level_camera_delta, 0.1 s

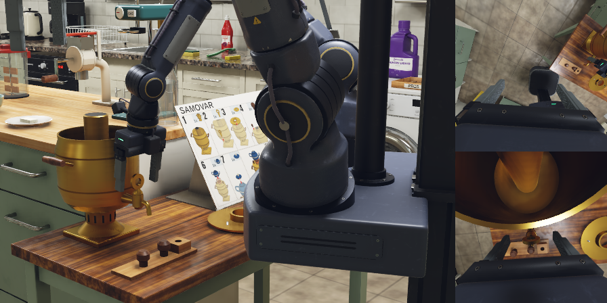R -201 411 1448, -13 99 11, 64 0 76, 90. L -289 75 1057, 0 100 0, 27 0 96, 110. Base. Camera 1289, 0 23 97, 100 0 0

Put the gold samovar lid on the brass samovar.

R500495499 L500500500 B500500500
